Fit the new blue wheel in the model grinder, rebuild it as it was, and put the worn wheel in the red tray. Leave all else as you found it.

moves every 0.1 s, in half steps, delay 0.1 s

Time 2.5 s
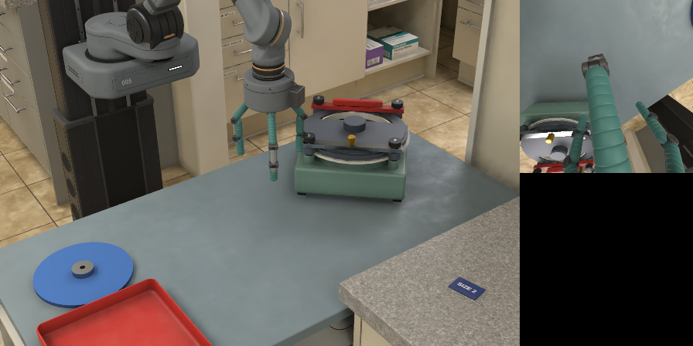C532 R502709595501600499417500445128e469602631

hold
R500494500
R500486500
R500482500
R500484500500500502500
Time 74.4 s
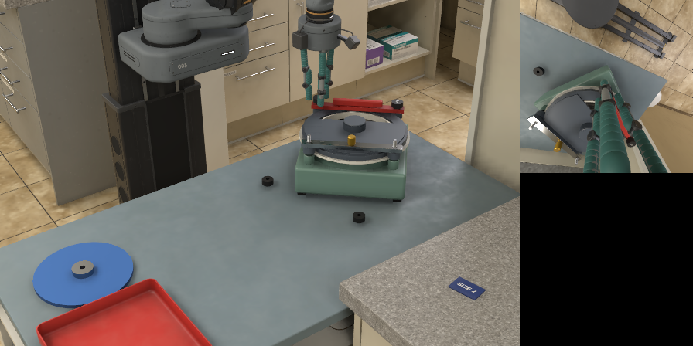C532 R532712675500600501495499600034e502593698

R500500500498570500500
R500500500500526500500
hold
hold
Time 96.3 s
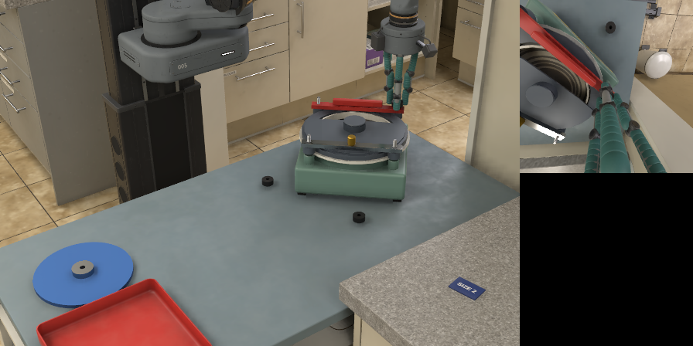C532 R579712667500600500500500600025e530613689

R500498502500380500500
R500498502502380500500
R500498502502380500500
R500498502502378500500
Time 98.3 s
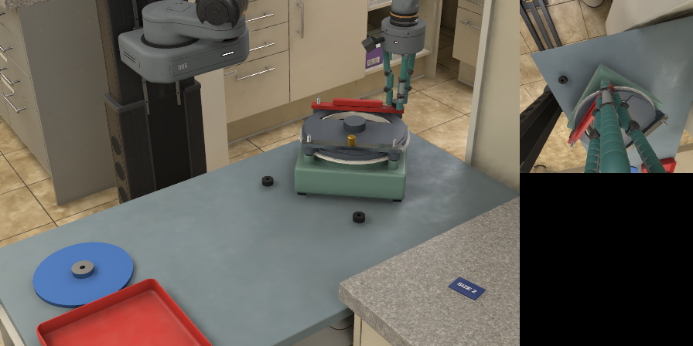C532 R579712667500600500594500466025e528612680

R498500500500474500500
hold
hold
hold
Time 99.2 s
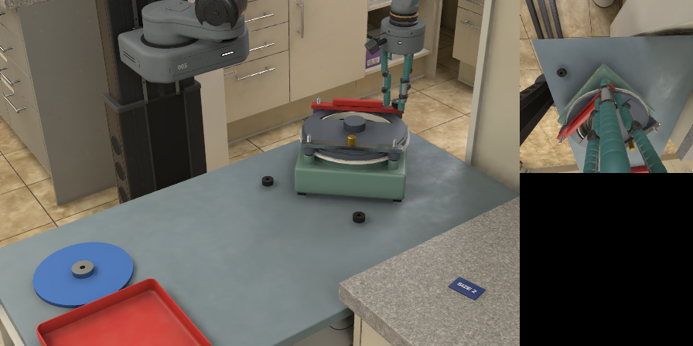C532 R579712667500600500588500453034e528612680

R500500500498620500500
R500498500498620500500
R500500500498620500500
R500500500500620500500
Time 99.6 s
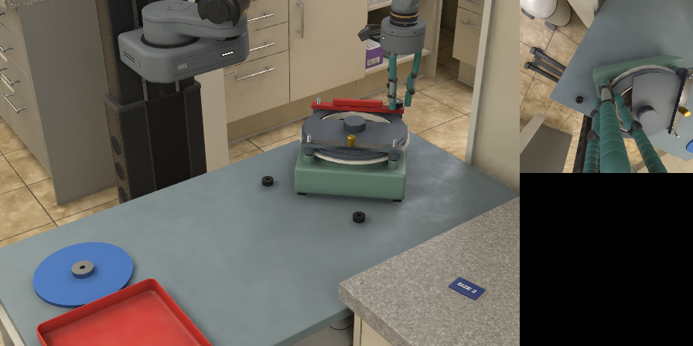C532 R579712667500600500529500404034e528612681

R500500500500620500500e505496515
R500500500498622500500
R500500502498622500500
R500500500498620500500
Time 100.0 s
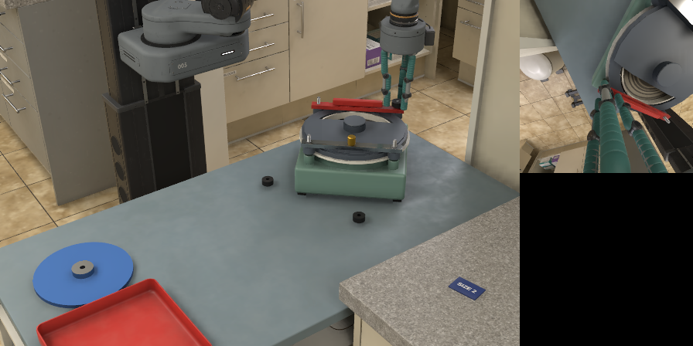C532 R579712667500600500443500418034e529611684

R500500498498620500500
R500500500498620500500
R500500502498620500500
R500500500498620500500
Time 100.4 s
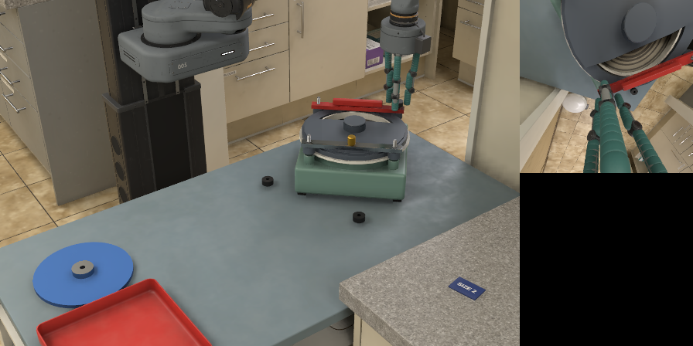C532 R579712667500600500400500504034e530612686

R500500500500620500500
R500500500500622500500
R500500500498622500500
R500500500498620500500
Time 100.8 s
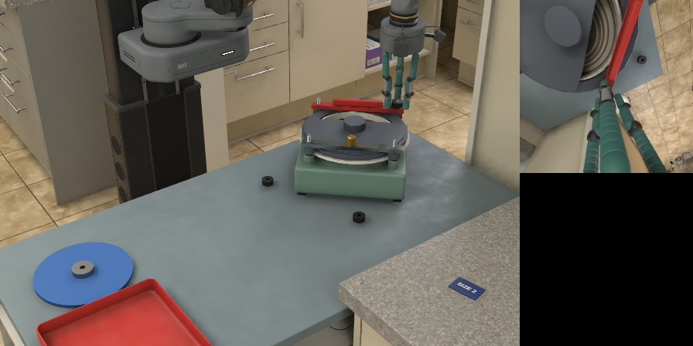C532 R579712667500600501433500574034e530612687

R500500500498620500500
R500500500498620500500
R500500502498612500488
R500500502500570500500
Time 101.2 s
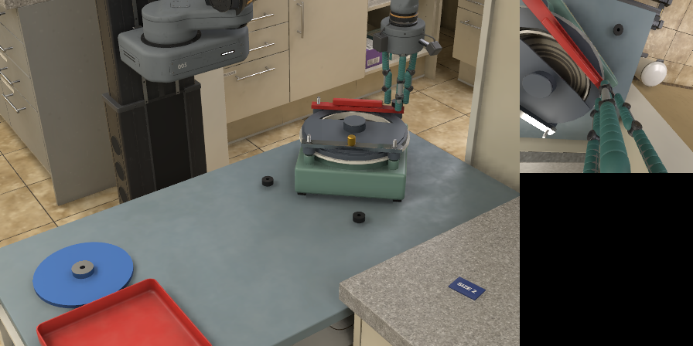C532 R579712667500600500524500597033e530614690

R500500500500526500500
hold
hold
hold
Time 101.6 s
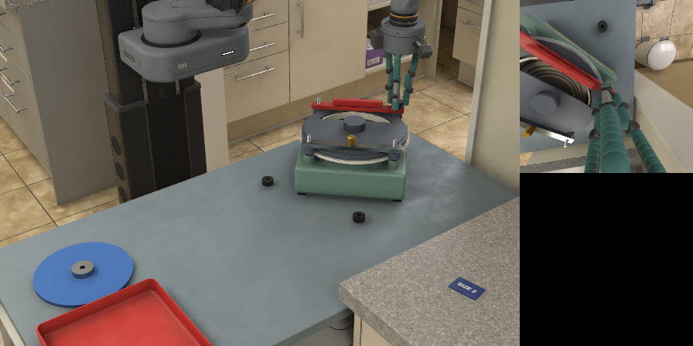C532 R579712667500600500535500594026e530614690

R500498500500492500495
R500498500500450500500
R500498500500406500500
R500498500502384500500
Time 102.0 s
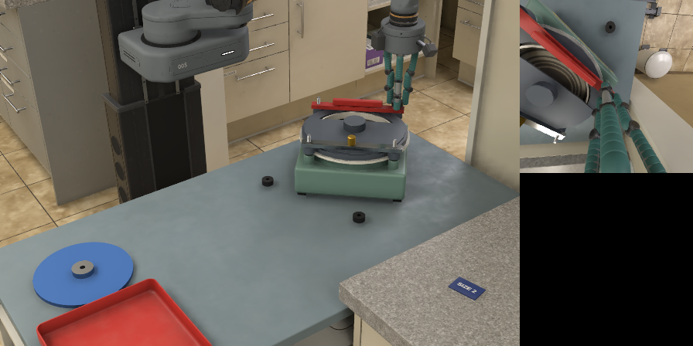C532 R579712667500600500511500599025e530614690

R500498502502380500500
R500498502502378500500
R500498502502378500500
R500498502502380500500
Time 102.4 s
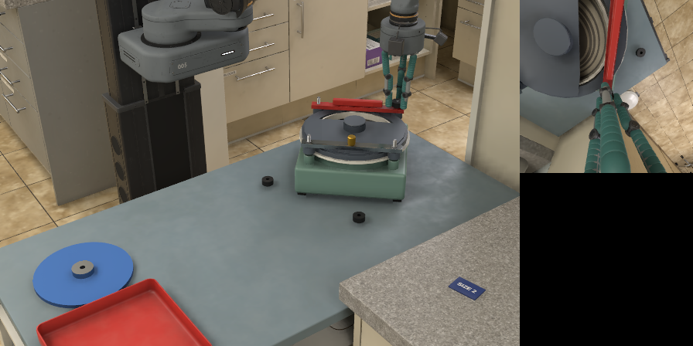C532 R579712667500600500422500562025e530612687

R500498502502380500500
R500498502502380500500
R500498502502380500500
R500498502502378500500
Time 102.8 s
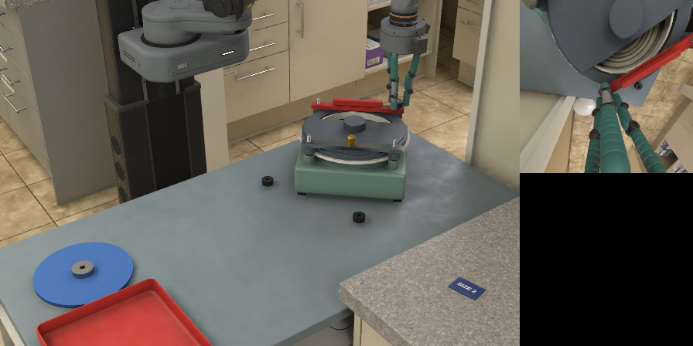C532 R579712667500600499402500478025e530611685

R500498502502378502500
R500498502502380502500
R500498502502380502500
R498498502502380502500e499502496
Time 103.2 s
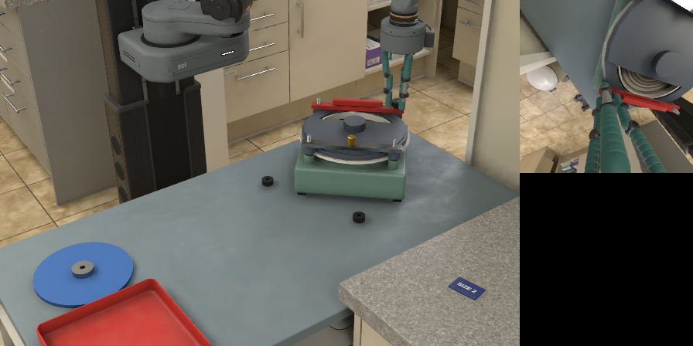C532 R579712667500600499446500416025e529611683

R498498502502380500500
R498498502502378500500
R498498502502378502500
R498498502502380502500
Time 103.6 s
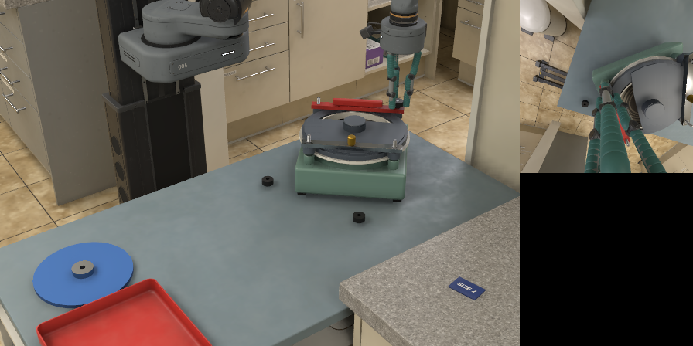C532 R579712667500600500533500406025e528611682

R498498502500380500500
R498498502500378500500
R498498500502386502510
R498498500500430502508
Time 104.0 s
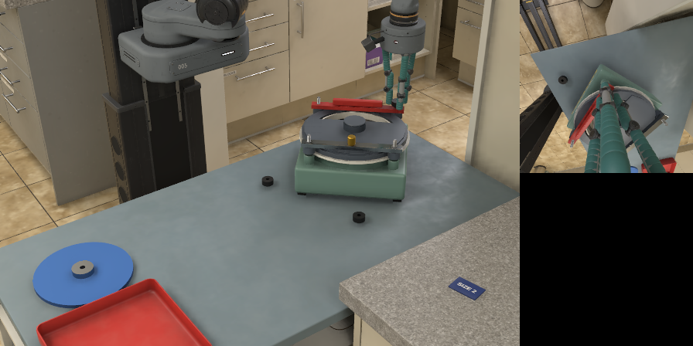C532 R579712667500600500597500476026e528612680

R498498500500474500500
R500500500
R500502498500510500500
R500502498500552500500
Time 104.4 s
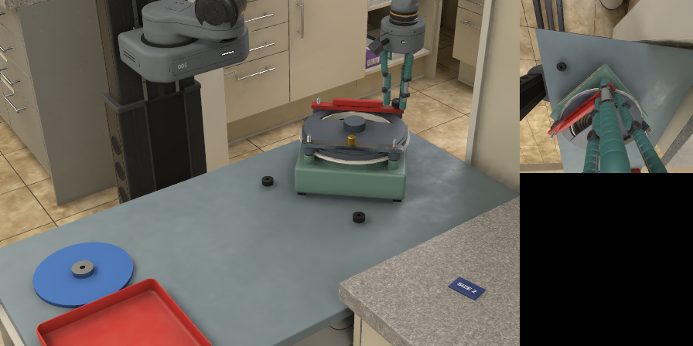C532 R579711667500600500599500485034e528612679

R500500500500594500500
R500500500500616500500
R500500500498620500500
R500500500498622500500
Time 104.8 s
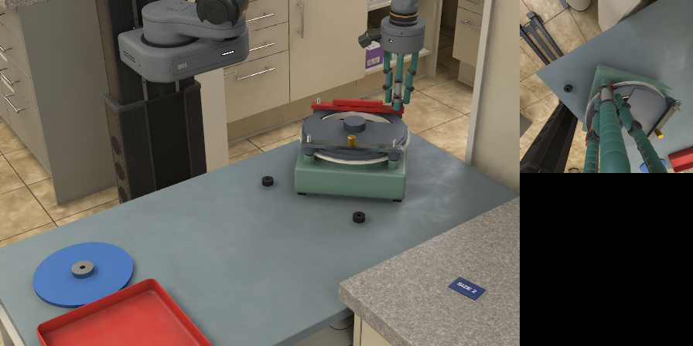C532 R579712667500600500568500427034e528611680

R500500502500622500500
R500500500500620500500
R500500498498620500500
R500500500498620500500e506500517
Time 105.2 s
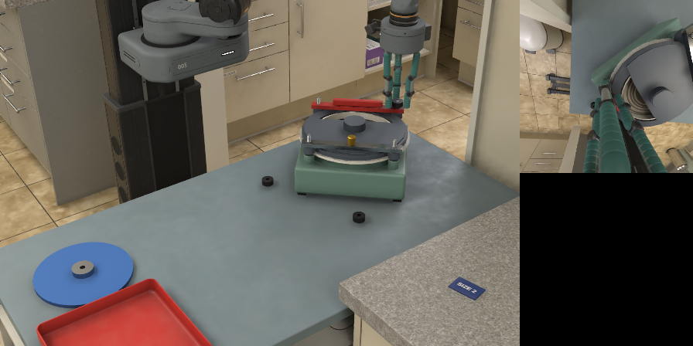C532 R579712667500600500485500401034e529611682

R500500502500620500500
R500498502500620500500
R500498498498620500500
R500500498498622500500
